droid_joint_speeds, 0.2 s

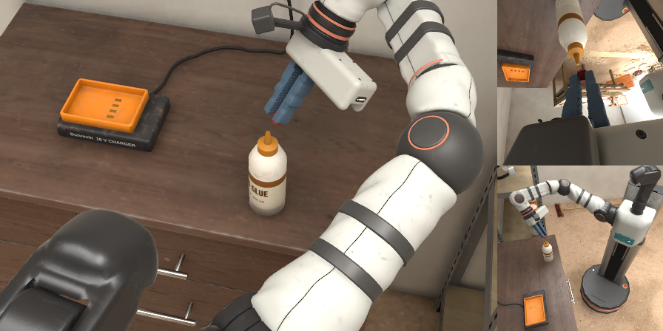R joints -14 114 64 -32 101 -111, 373 -380 211, 0 56 -83, -100 1 0, 10. Torso joints 701. Camera -160 -23 902, 53 -31 -79, -52 -85 -1

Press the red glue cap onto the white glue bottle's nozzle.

[0.00, 0.04, 0.18, 0.05, -0.12, 0.09, 0.92, 0.000]
